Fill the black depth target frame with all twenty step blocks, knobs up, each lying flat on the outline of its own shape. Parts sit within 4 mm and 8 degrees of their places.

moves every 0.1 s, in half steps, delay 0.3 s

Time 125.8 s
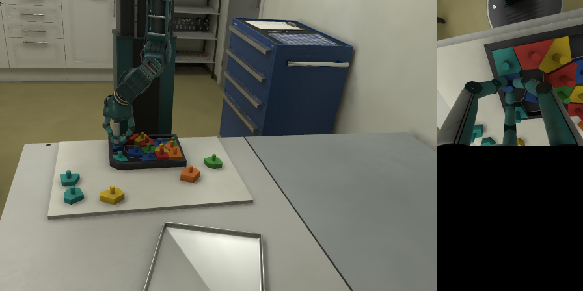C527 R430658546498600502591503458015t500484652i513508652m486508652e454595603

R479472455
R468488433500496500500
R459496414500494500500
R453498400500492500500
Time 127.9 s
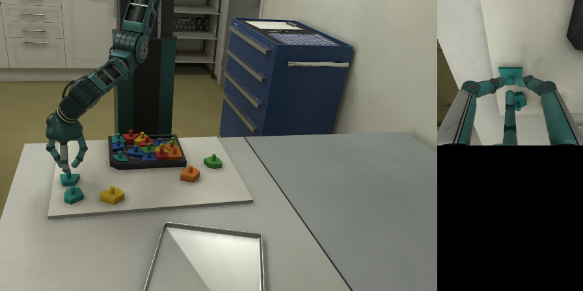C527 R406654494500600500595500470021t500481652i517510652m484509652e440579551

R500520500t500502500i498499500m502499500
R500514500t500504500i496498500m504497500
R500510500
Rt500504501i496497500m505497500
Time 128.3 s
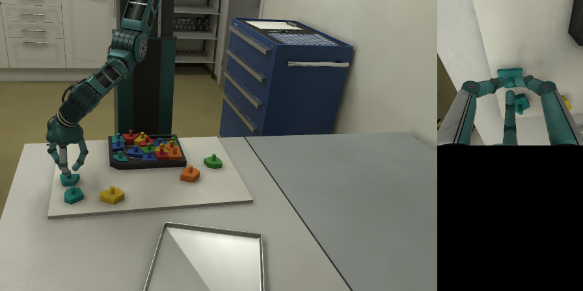C527 R406657495500600500593500464021t500481652i517510652m484509652e439577548

Rt500504501i496497500m504498500
Rt500500499i499499499m501499499
Rt500504497i492495495m508496495
Rt500510494i486492491m514492491
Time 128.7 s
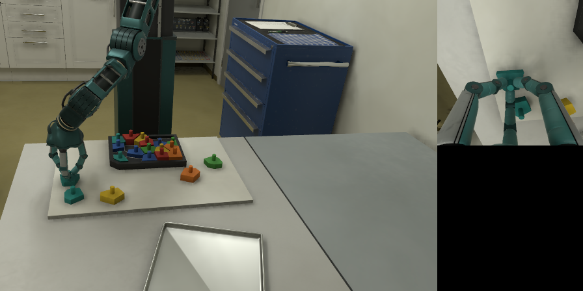C527 R406659494500600500593500464013t500485652i513508653m488507653e439576547

Rt500513493i483490489m517490489
R500498500t500509495i487493492m513493492
R500490500t500507496i489493493m511494493e500492500
R501476502m511494494e500476500
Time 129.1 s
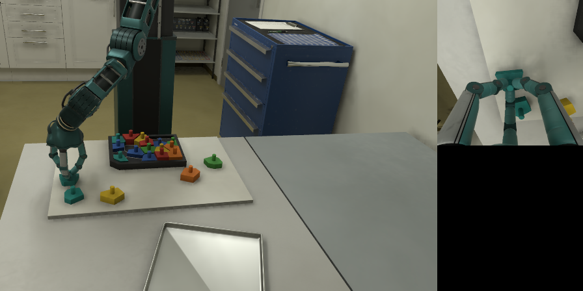C527 R406659494500600500593500464009t500487651i511506652m490506652e439576547

R501462502i489493494e500462500
R501450502e501460504
R500446500e501462507
R500454500e500462503
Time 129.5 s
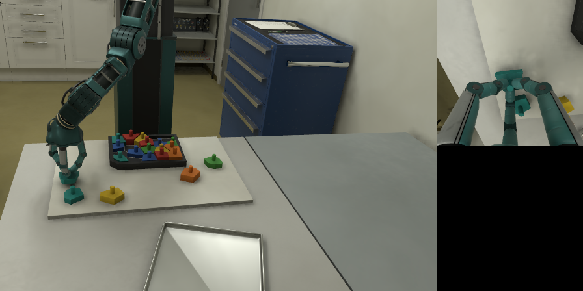C527 R406657494500600500593500464008t500487651i511506651m490506651e439574547

R500460500e500460500
R500460500e500460500
R500460500e500460500
R501466502e499458498
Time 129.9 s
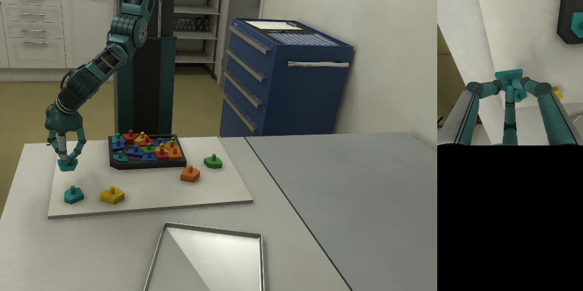C527 R406646494500600500593500464008t500487651i511506652m490506651e439565548

R500478500e496456493
R500490500
hold
hold
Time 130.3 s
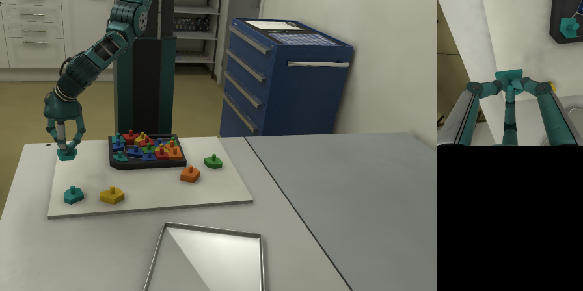C527 R406637495500600500593500464008t500487651i511506652m490506651e439556548

hold
hold
R504500507
R510500515
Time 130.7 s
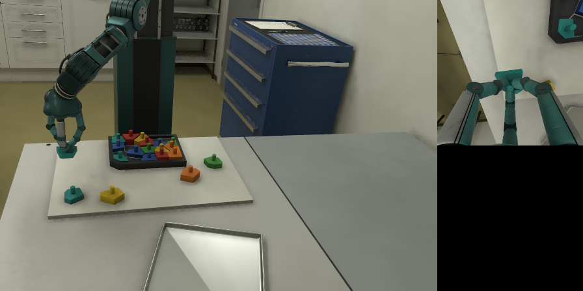C527 R406636494500600500593500464008t500487651i511506652m490506651e439553547

R525500534
R542498557
R558500579499498498500i488492493m512492493
R569500594499496498500t500510495i486491491m513491491
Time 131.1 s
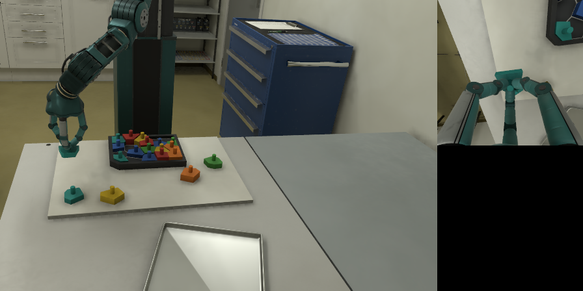C527 R408636497500600500593500464008t500487651i511506652m490506651e440555549

R573500601t500511495i485490490m515490490
R575500601500498500500t500512494i484489489m516490489
R574502600498498501500i484489489m516490489
R574502600500498500500i484489489m516490489
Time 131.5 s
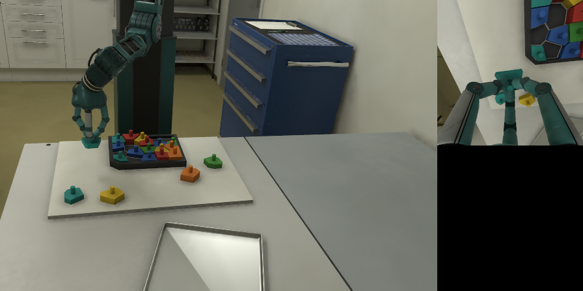C527 R421636515500600499594500465008t500488651i511506651m490506651e448567570

R574500600500498497500i484489489m515490489
R573502601500498497500i484489489m515490489
R573504601502496499500i484489489m515490490
R571508597i484489489m515490490
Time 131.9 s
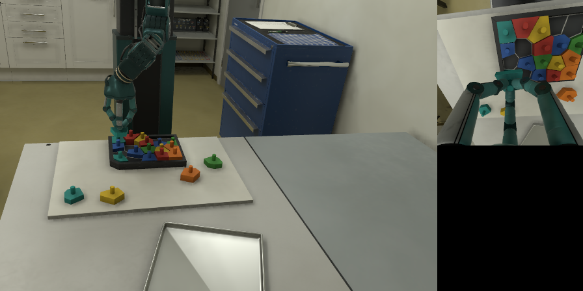C527 R437636537499600498594500467007t500488651i511506651m490506651e453572595

R562522584503498497500i484489489m515490490
R551538567i484489489m515490490
R531550542503500497500i484489489m515490490
R516552521503500497500i484489489m515490490
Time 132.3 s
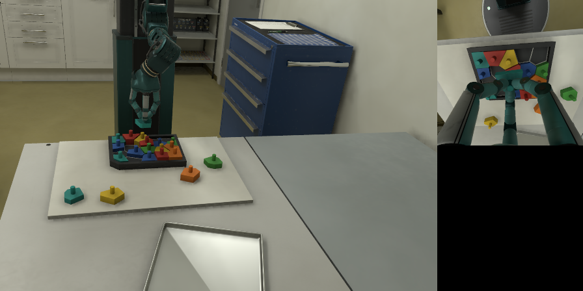C527 R452637558499600498595500469007t500488651i511506651m490506651e449571614

R508538509i484489489m515490490
R504520502i484489489m515490490
R502508499t500509495i487490491m512491492
R500502500t500507496i490492493m510493494
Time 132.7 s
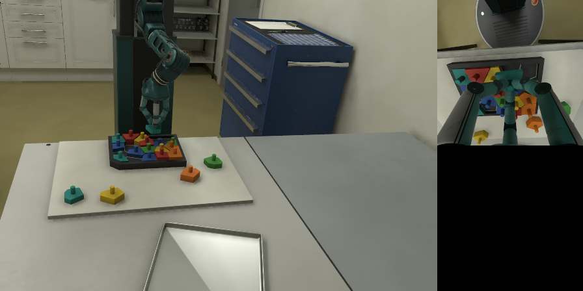C527 R458648566500600500595500469007t500488651i511506651m490506651e443570616

Ri490492493m510493494
Rt500507497i490492494m510492494
Ri490492494m510492494
R502504499503508500500i490492494m510492494
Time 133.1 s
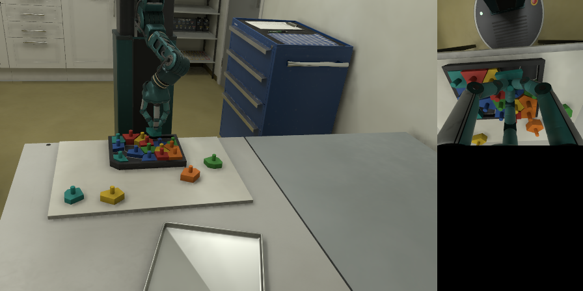C527 R458649566500600500595500469008t500487651i511506651m490506651e444570615

R500510497506516500500i489492494m510492494
R499512498504512499500i489492493m510492493
R500512500i489491493m510492493
R501514502i490491493m510492493
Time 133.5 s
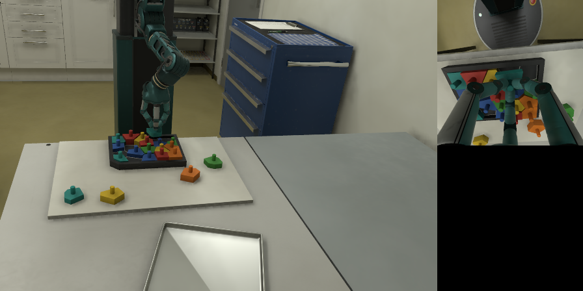C527 R459650566501600501594500465008t500487651i511506651m490506651e444570614

R500514500i490491493m510492494
R500514500i490491493m509492494
R500514500i490491493m509492494
R500516500i490491493m510492494
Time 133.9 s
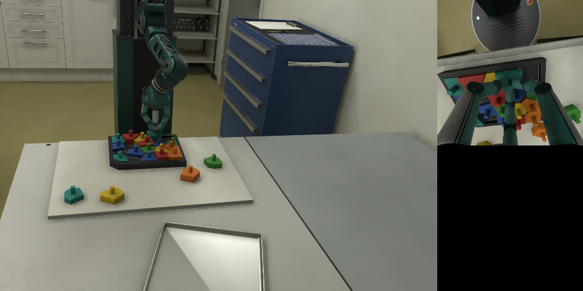C527 R459653566501600502592500462008t500487651i511506651m490506651e446571613

R499514498t500506497i492493495m507494495
R499510498t500502499i497498499m503498499
Rt500499500i501500500m499500500
R500502500t500499500i501501500m499501500
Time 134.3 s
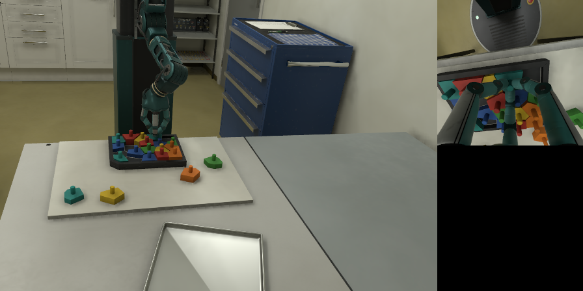C527 R458656566501600502592500462008t500487651i511506651m490506651e447571612

Rt500498500i501501500m498501500
hold
Ri501501500
R500498500
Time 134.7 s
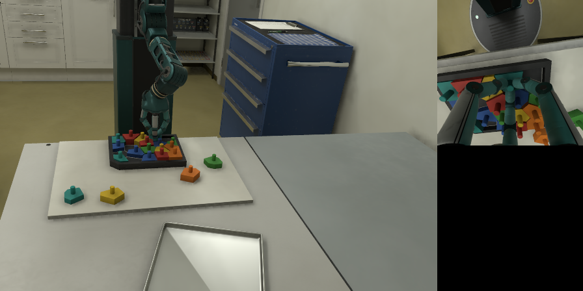C527 R458657566501600502592500462011t500486652i512507652m488507652e447571611

R500490500497500503500m499501500
R500480500496500501500t500497500i503501500m497502500
R508464491497496500500t500497501m496502501
R516454478498490501500t500497501
R531466454500480500500i502501501
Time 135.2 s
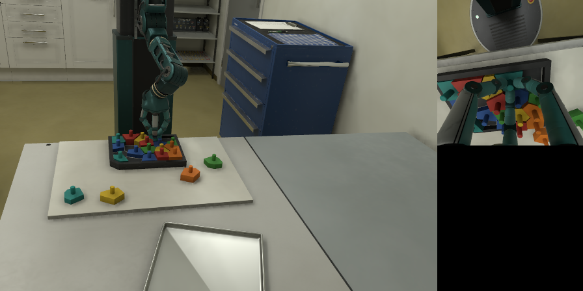C527 R458657566500600501592500462014t500485652i514508652m487507652e447571611

R547486432500470500500
R560496413500464500500
R567498404500460500500
R569500403500458500500
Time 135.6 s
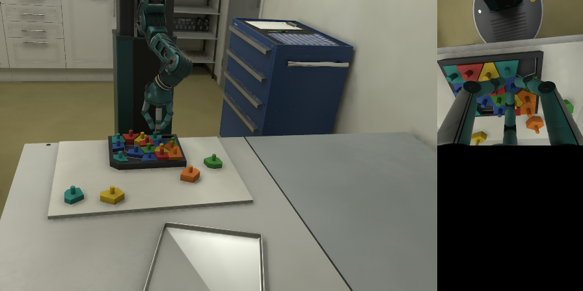C527 R462649561500600500595500470020t500481652i516509652m484509653e447571610

R567500404500458500500
R567498404500458500500
R564498407499460498500
R554500419497464500500
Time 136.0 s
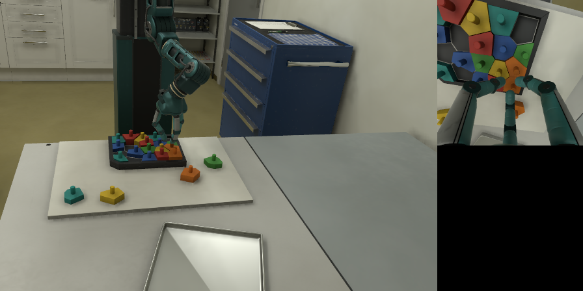C527 R476648541500600500600500499021t500481652i517510653m484509653e458572592

R543504436497472500500
R527512461499484498500
R515518481499492498500
R505516493
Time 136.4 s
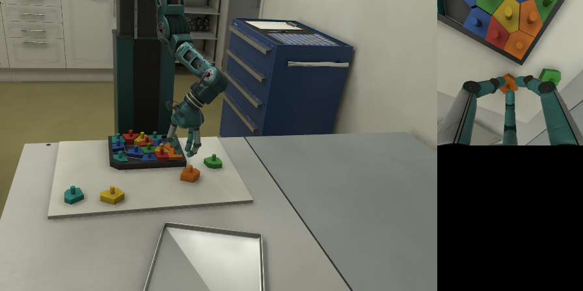C527 R490648521500600500596500529021t500481652i517510653m484509653e470567575

R502510499
R498506501500500500500
hold
hold
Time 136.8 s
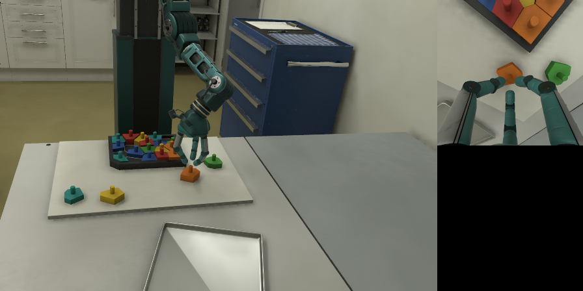C527 R494651515500600500593500537021t500481652i517510653m484509653e475564569

R500508500
R500518500
R502520499
R500520500t500503500i497498500m503498500
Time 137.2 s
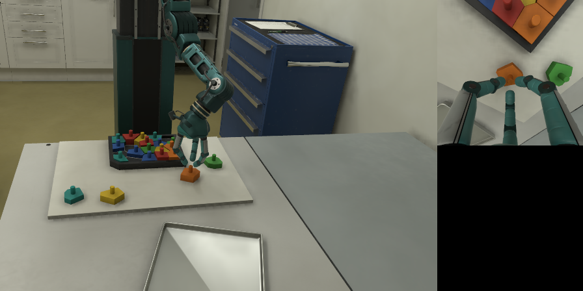C527 R494652515500600500593500537021t500481652i517510653m484509653e475564569

R500516500t500505500i495497500m505497500
R500508500t500505500
R500504500t500505500i495497500m505497500
Rt500503499i496497498m504498498
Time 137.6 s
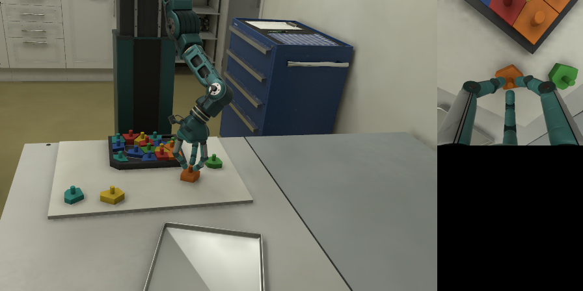C527 R494656515500600500593500537021t500482652i516509653m484509653e478562566

R500500500t500507496i489494494m510494494
Rt500512493i483490489m516491489
Rt500514492i482490488m517490488
R500498500m517490489
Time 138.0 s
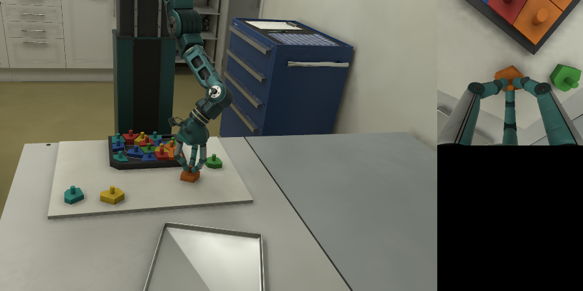C527 R494658515500600500593500537010t500487653i512507653m489507653e479561564

R500490500500502500500
R498480501496506498500
R497462508490516495500
R493446514485526492500
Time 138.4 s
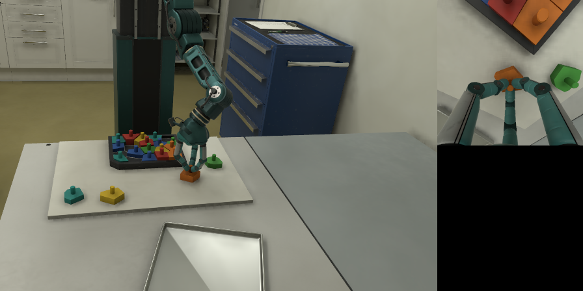C527 R494658515500600500593500537007t500488651i511506652m490506651e478561564

R490438522483542486500
R487436530481560482500
R484452533483572478500
R485474534488576474500
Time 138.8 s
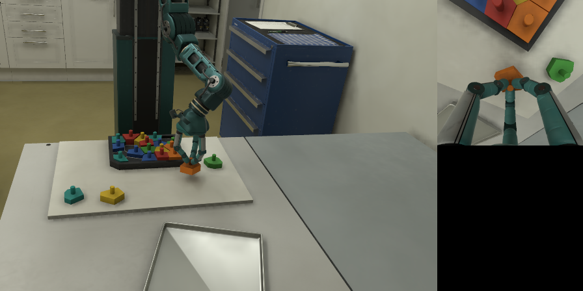C527 R493650516503600493597499526007t500488651i511506652m490506651e472566574

R483490536492578473500
R480498538496578471500
R480500541501578470500
R479500543503578470500
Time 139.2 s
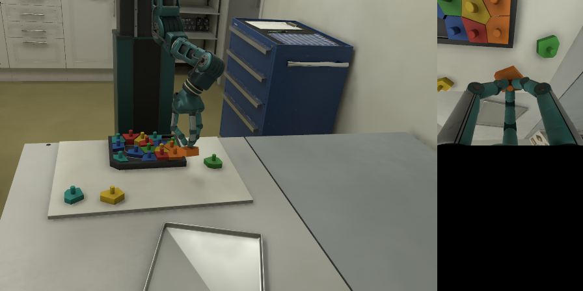C527 R490639523512596476596483477007t500488651i511506652m490506651e463571585

R479500545509576471500
R480500547512576471500
R477500549516576476500
R475500554520576477500
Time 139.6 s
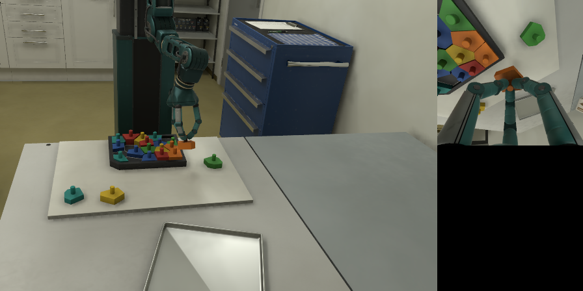C527 R486639531516593467561465429007t500488651i511506652m490506651e455572595

R475500556525574483500
R473500561530572489500
R470500566536570498500
R467504574539566505500
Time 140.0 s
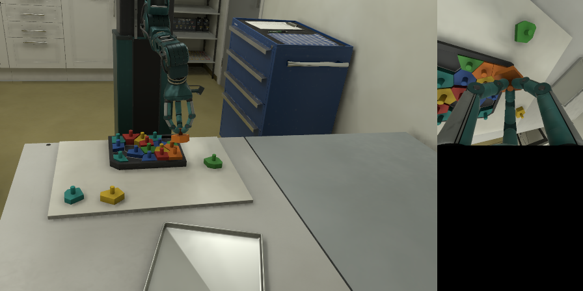C527 R481639543515594469504468405007t500488651i511506652m490506651e451572605

R467514571533554508500
R472526565522538507500
R480536544512522505500
R490542522505510503500
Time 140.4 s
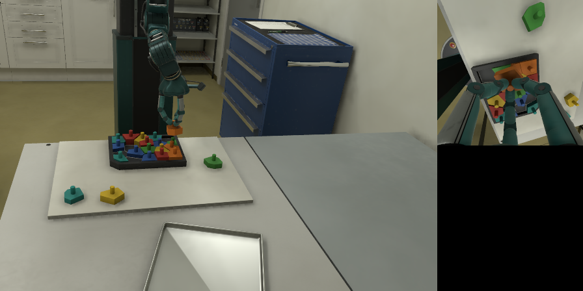C527 R474639558505599489453493412007t500488651i511506652m490506651e450571613

R497532508
R498518501
hold
R500502500
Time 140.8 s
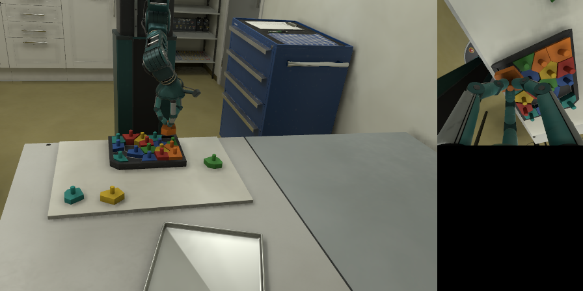C527 R470647568500600500436500423007t500488651i511506652m490506651e451570617

R500500500
hold
hold
R500504500499494498500
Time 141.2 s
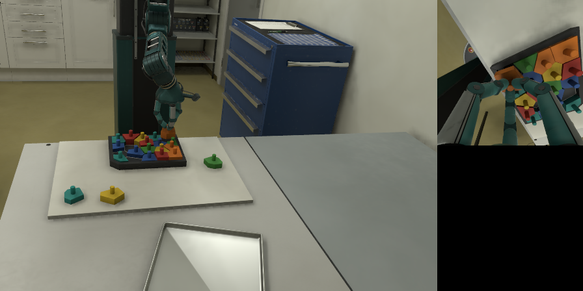C527 R470649568500600500436500423007t500488651i511506652m490506651e451570617

R500508500496486498500
R500510500496486498500
R500510500
R500512500
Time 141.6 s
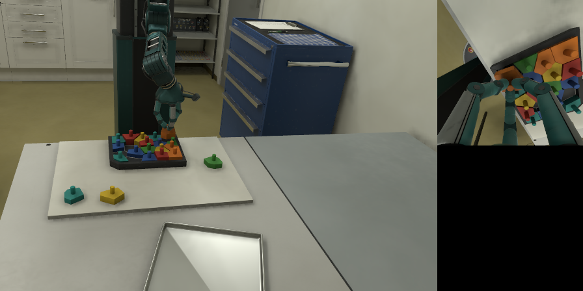C527 R470650568500600499438500422007t500488651i511506652m490506651e451570617

R500514500
R500516500
R500516500t500511494i485491490m514492491
R500512500t500505498i494496497m506496497
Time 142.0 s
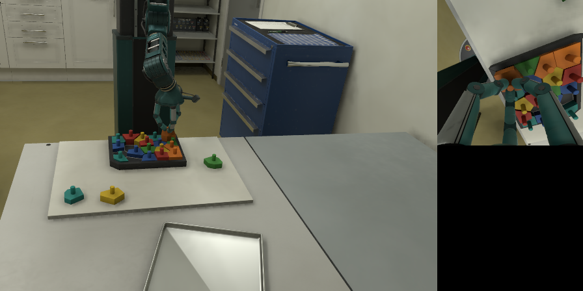C527 R470652568501600498443499418007t500488651i511506652m490506651e451570616

R500506500t500499500i501500500m499500500
hold
Rt500498500i501501500m499501500
Rt500498500i502501500m498501500
